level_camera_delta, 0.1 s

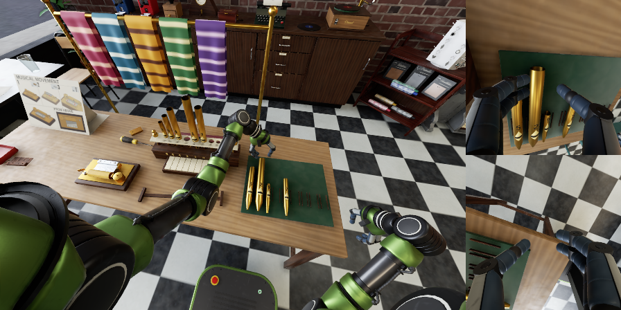R 469 699 195, 9 100 4, 24 1 -97, 39, tips 0 -29 145, 12 28 146, -12 27 146. L 147 687 544, 24 97 -5, 96 -25 -16, 41, tips 0 30 145, 12 -28 147, -12 -28 147. Base. Head 11 52. Camera 770, 0 79 62, 100 0 0

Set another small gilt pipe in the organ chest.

R500500500500500500499t500500500i500500500m500500500 L500516500500500500501t500500500i500500500m500500500 B500500500
